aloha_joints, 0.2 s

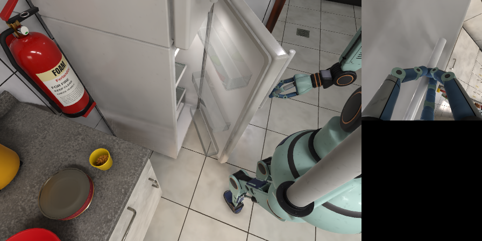R joints 50 55 125 -103 -59 -97, 303 -107 804, 46 68 -58, -83 56 -1, 24, tips 0 4 140, -3 16 145, -13 38 151. Torso joints 287. Camera -58 523 1510, 47 -21 -86, -41 -91 0
[0.879, 0.952, 2.183, -1.798, -1.031, -1.685, 0.17, 0.000, 0.004, 0.140, -0.003, 0.016, 0.145, -0.013, 0.038, 0.151, 0.287]

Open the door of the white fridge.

[0.808, 0.949, 2.264, -1.695, -1.024, -1.771, 0.08, 0.000, 0.008, 0.138, -0.014, -0.008, 0.132, 0.016, -0.009, 0.130, 0.288]
